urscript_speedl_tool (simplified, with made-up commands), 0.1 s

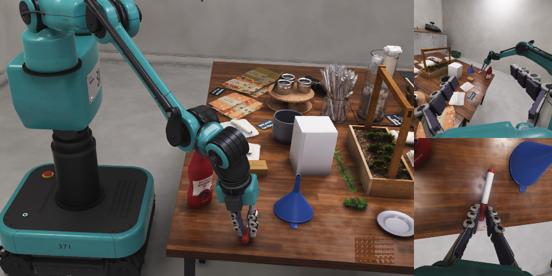R 113 719 821, 23 96 17, 94 -17 -29, 15. L -50 349 1527, 31 7 -95, -85 -42 -31, 116. Camera 745, 2 50 86, 100 -3 0

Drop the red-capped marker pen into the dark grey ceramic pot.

right: speedl(in_tool([0.101, 0.020, -0.143, -0.16, -0.04, -0.50]), a=5)
right: rq_move(231)
left: speedl(in_tool([0.000, 0.000, 0.000, 0.00, 0.00, 0.00]), a=5)
left: rq_move(0)
